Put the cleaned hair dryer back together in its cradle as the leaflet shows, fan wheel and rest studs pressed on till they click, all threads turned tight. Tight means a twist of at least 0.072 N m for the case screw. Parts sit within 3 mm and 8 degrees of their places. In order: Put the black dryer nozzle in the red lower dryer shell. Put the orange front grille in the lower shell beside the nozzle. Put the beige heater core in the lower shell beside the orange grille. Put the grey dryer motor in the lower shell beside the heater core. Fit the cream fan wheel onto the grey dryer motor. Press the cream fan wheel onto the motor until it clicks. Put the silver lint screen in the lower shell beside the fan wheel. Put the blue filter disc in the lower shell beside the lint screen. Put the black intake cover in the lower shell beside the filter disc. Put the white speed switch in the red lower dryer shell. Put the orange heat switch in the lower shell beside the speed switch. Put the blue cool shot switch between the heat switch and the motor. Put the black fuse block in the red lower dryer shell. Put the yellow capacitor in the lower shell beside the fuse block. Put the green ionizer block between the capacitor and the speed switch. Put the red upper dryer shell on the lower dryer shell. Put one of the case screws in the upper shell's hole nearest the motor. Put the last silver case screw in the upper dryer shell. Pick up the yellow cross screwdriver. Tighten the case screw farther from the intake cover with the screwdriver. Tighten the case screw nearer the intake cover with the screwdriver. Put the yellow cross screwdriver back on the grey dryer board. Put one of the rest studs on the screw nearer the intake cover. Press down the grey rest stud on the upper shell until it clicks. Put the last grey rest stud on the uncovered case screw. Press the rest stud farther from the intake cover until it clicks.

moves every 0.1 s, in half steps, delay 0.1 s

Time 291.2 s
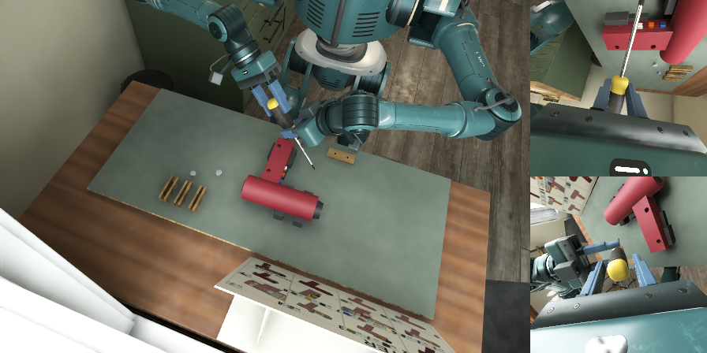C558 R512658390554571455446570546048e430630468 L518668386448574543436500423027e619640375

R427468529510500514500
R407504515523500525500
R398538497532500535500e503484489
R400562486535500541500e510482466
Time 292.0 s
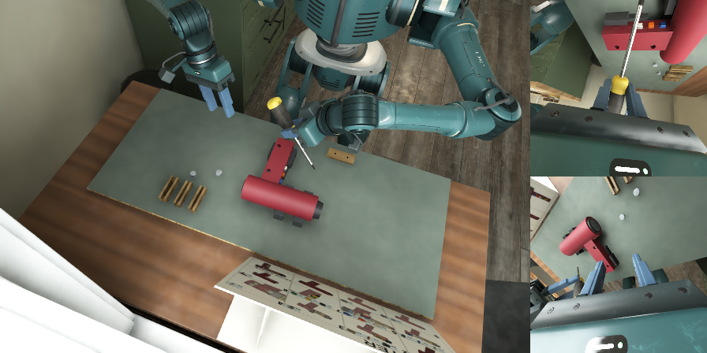C558 R477666393520596483426527562048e431625468 L518668386448574543436500423027e619640375

R444540490521502528500 L546526472494492483500
R463526493515500517500 L564538461492488475500
R481514497506500509500 L580546451490484468500
R493506498501500504500 L593552443487480464500
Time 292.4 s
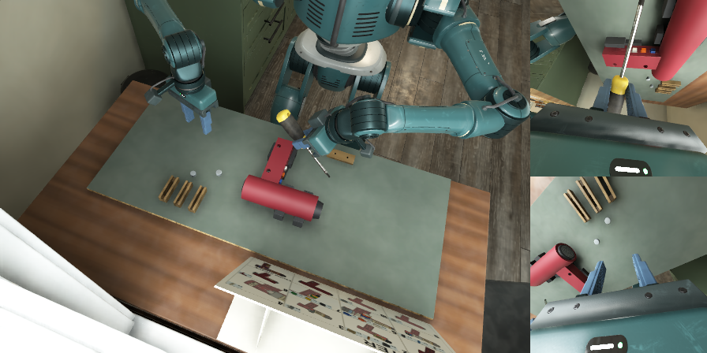C558 R464675390501600499424501565048e434625460 L527673380455581537441504419027e624639375

L600556439483478465500
L602556439483478465500
L598552438483478465500
L596552438481478466500e529486509
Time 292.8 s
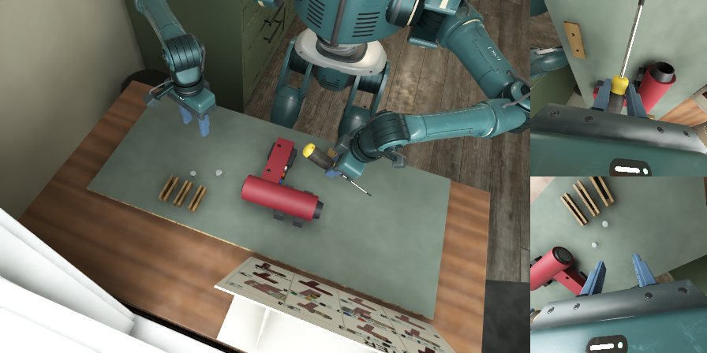C558 R463675390499600500424500565048e434625460 L547685368473594522456508411027e634637377

L596552440479478468500
L589548446480480472500
L566548460484484479500
L543550475490490486500
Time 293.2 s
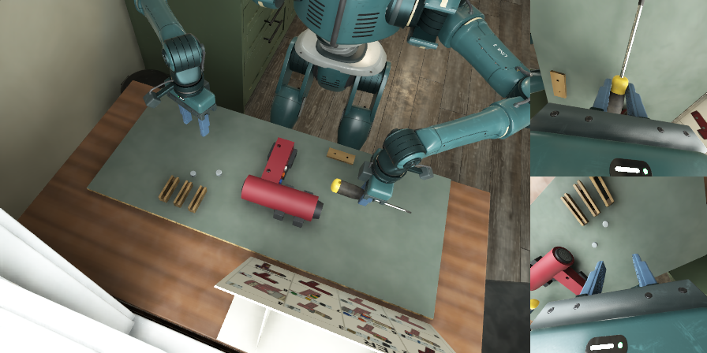C558 R463675390499600499424500565048e434625460 L567696355493600505472503404027e640635380

L518544489494496493500
L505534497
L500518500500500500500
hold
